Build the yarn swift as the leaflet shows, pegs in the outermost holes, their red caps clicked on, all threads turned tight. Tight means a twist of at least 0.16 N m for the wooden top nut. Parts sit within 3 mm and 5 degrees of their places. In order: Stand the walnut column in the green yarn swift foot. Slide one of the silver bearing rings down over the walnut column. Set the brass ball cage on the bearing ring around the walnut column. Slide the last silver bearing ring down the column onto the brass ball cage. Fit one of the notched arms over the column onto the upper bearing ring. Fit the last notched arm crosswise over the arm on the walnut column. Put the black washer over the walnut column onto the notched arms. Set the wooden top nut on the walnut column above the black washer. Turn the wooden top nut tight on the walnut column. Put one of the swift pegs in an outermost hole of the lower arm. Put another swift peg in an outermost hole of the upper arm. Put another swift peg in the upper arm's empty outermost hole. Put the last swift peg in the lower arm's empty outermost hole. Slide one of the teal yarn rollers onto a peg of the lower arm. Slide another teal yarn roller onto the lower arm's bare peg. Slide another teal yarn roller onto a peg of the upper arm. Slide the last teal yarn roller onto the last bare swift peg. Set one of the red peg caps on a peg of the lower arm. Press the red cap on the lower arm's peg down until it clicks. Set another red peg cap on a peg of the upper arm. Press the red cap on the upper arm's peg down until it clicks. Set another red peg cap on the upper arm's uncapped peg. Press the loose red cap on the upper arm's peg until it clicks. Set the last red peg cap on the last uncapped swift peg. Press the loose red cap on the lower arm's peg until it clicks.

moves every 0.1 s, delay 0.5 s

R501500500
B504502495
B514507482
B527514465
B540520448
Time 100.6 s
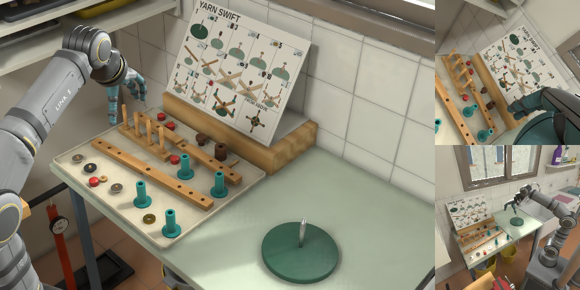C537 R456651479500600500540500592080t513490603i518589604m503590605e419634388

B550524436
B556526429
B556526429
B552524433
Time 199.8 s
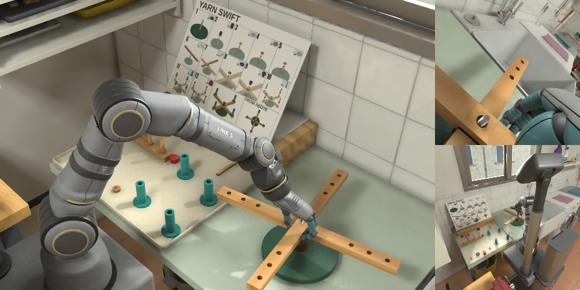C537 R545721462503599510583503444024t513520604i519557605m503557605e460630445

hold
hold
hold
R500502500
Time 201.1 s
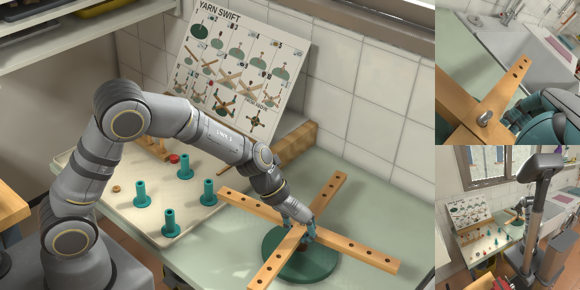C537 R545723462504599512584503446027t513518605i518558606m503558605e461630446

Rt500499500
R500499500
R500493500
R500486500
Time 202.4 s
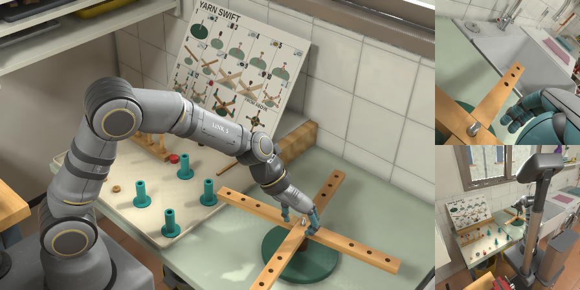C537 R544713464504599512584503446044t513511605i518568606m503568605e455627444

R447504553498487501500
R446506551498487501500
R444507550499487500500
R443508548499487500500
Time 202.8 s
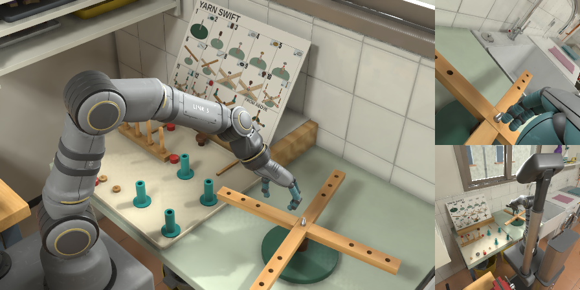C537 R532708479503599511589502455047t513509605i518569606m503570605e448625445

R442508546499487500500
R441509544498487501500
R440509543498487501500
R439510541498487501500
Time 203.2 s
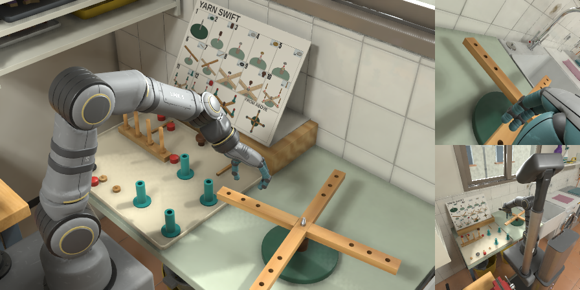C537 R515710495501600509594502467047t513509605i518569606m503570605e443624447

R438510540499487500500e501504514
R437510537499487500500
R436511536499487500500
R435511534499487500500
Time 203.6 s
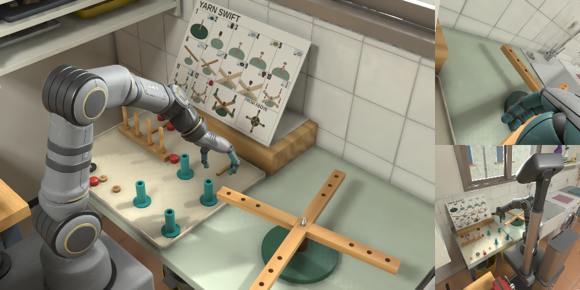C537 R497712509500600507598501480047t513509605i518569606m503570605e441624449

R434512532498487500500
R433513530498487500500
R432514528498487500500
R432514526499487500500
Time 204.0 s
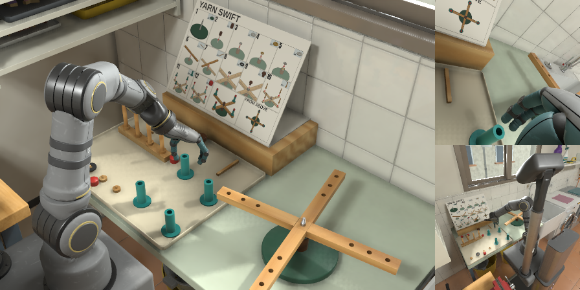C537 R478715521500600505600501494047t513509605i518569606m503570605e441625454

R431515524499487500500
R431515522499487500500
R431517520499487500500e489521534
R433519517499488500500
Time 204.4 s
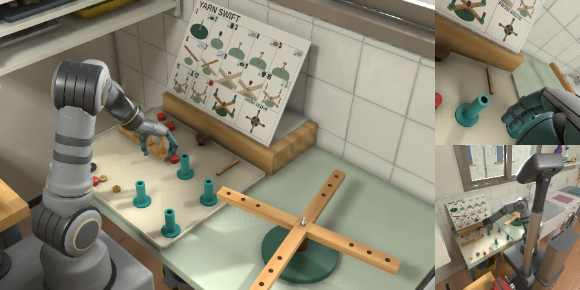C537 R457719531500600503600500508047t513509605i518569606m503570605e440628462

R437520514499489500500
R448519511
R461516507
R477511504500498500500
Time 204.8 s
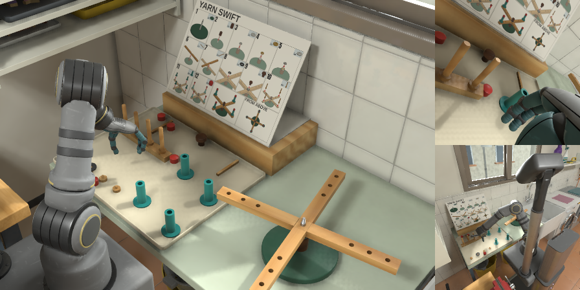C537 R436724539500600501598500521047t513509605i518569606m503570605e437633472

hold
hold
hold
hold
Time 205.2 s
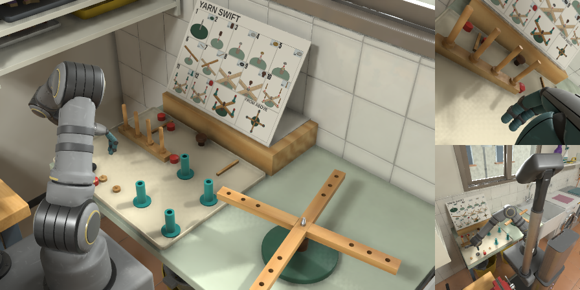C537 R417730543500600500595500532047t513509605i518569606m503570605e433640481

hold
hold
hold
R502499499
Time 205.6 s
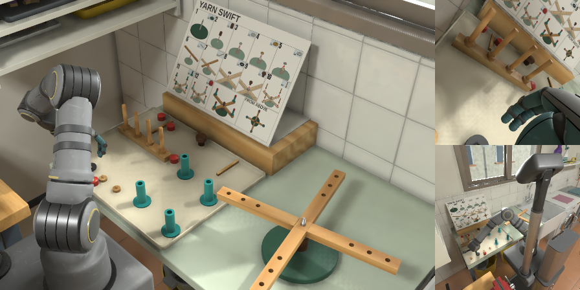C537 R413732544500600500594500533047t513509605i518569606m503570605e431642482

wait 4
R500507500
R499514500
R499522500
R500525500t500503500i500498500m500497500
R501523500t500506500i500496500m500495500
R501518500i500495500
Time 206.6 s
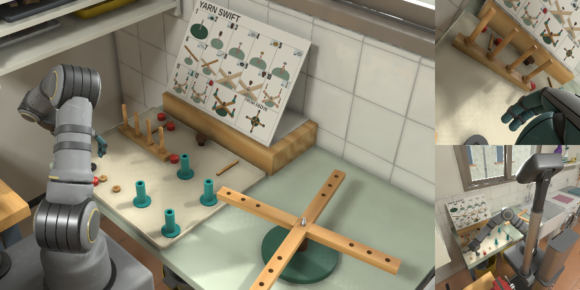C537 R413732544500600500594500533047t513509605i518569606m503570605e431642482

R501511500t500505500i500495500m500495500
Rt500504500i500495500m500495500
Rt500504500i500494500m500495500
Rt500504500i500494500m500495500
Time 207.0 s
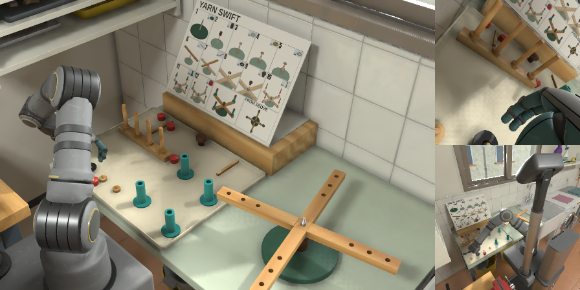C537 R413738544500600500594500533045t513510605i518569606m503568605e430645485

R500500499t500504500i500494500m500495500
Rt500499500i500499500m500495500
Rt500504499i500497499m500500499
Rt500510498i500494498m500499499
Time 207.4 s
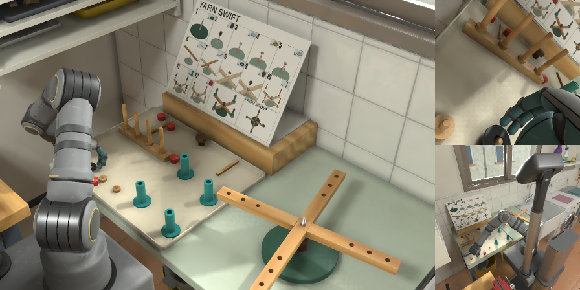C537 R413742544500600500594500533033t513516605i518563606m503562605e430647487

Rt501516497i500491498m500498499
Rt501516497i499490498
R501498500m500496499
R501493500
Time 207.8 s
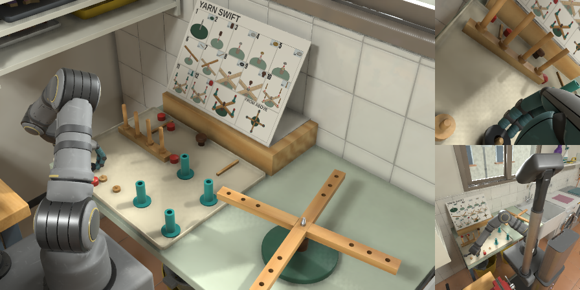C537 R413742544500600500594500533030t513516605i518559606m503558606e430647487

R503486500i500489497
R512481498
R524478496
R541477493
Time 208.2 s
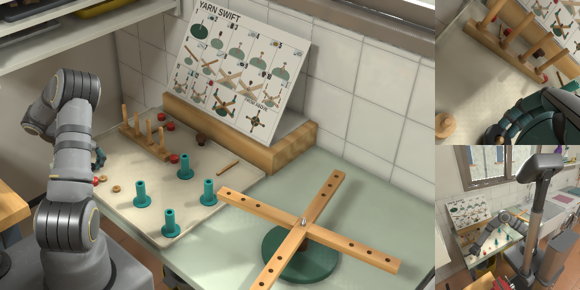C537 R412742544500600500594500533027t512519605i518559606m503559605e430647487

R555476490e524475472
R566476487
R571477484
R573478482
